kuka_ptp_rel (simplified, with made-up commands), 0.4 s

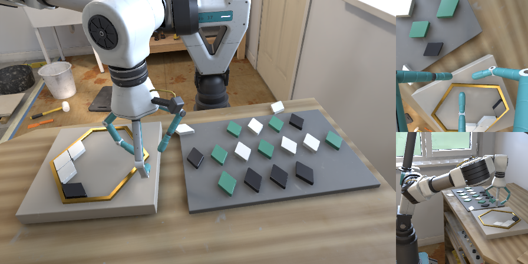R joints 140 45 -114 115 114 -83 121, 584 -184 43, -1 -1 -100, 54 -84 0, 48, tips 0 -30 168, 27 16 169, -27 15 168. Torso joints 173. Base. Camera 994 -83 458, -77 1 -63, 5 100 -5

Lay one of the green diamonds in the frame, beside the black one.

PTP_REL {A1 -4.29, A2 -12.41, A3 2.37, A4 -8.10, A5 0.53, A6 2.58, A7 2.51}
GRIP(48.9)
